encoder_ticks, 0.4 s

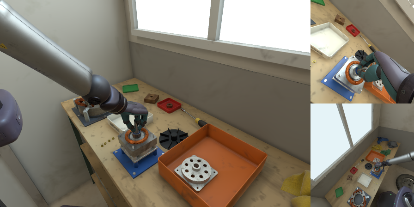R joints 75 49 43 116 -11 0 -46, 460 -204 962, 2 0 -100, 99 12 2, 4, tips 14 38 124, 24 56 126, 5 58 125, -10 43 56, -22 42 51. Torso joints 798. Base. Camera 221 -652 1360, 51 69 -51, 78 -62 -5
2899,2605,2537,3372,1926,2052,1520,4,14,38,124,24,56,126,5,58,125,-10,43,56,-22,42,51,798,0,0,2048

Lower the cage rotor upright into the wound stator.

2891,2601,2534,3374,1929,2048,1523,0,17,60,115,21,43,120,5,46,119,-11,43,56,-22,42,51,798,0,0,2048
